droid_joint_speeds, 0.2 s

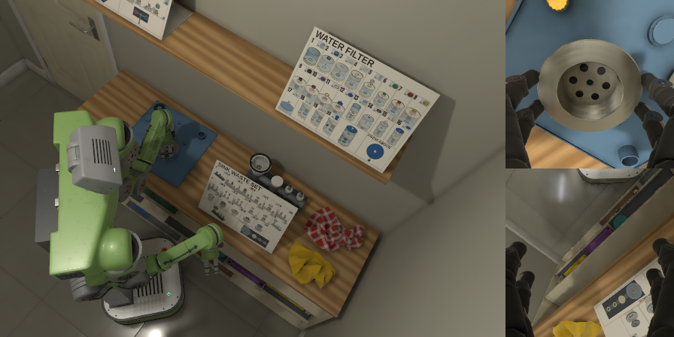R joints -11 -54 94 78 105 164 27, 362 -140 200, 1 0 -100, 0 100 0, 126, tips 18 -74 147, 18 74 147, -18 74 147, -18 -74 147. L joints 59 -28 49 90 122 145 -28, 242 466 77, 0 0 -100, 3 100 0, 104, tips 18 60 147, 18 -60 148, -18 -60 147, -18 60 148. Torso joints 777. Base. Camera 274 -549 1775, 19 43 -88, 97 -20 12

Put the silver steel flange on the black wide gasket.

[0.00, 0.00, 0.00, 0.00, 0.00, 0.00, 0.00, 0.00, 0.000, 0.000, 0.000, 0.000, 0.000, 0.000, 0.000, 0.000, 0.000, 0.000, 0.000, 0.000, -0.31, 0.04, 0.21, -0.13, -0.23, 0.28, 0.04, 0.29, 0.000, 0.000, 0.000, 0.000, 0.000, 0.000, 0.000, 0.000, 0.000, 0.000, 0.000, 0.000, 0.000, 0.000, 0.000, 0.00]
